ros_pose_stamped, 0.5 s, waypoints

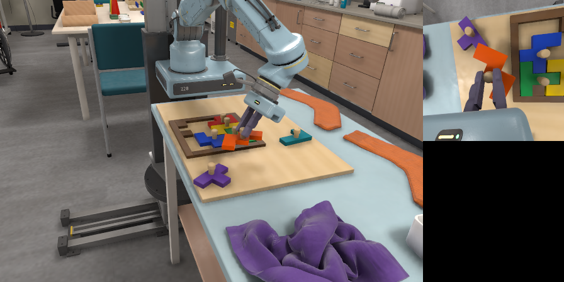R 737 -48 98, 7 -54 -84, -99 -11 0, 15. Camera 1371 -342 437, -83 29 -47, 32 95 1
pose: {position: {x: 0.7368, y: -0.0482, z: 0.0976}, orientation: {x: 0.715, y: -0.639, z: 0.212, w: 0.186}}
gripper: {position: 0.0155}

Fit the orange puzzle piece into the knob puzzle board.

pose: {position: {x: 0.6341, y: -0.0841, z: 0.0977}, orientation: {x: 0.465, y: -0.838, z: 0.138, w: 0.250}}
gripper: {position: 0.0002}
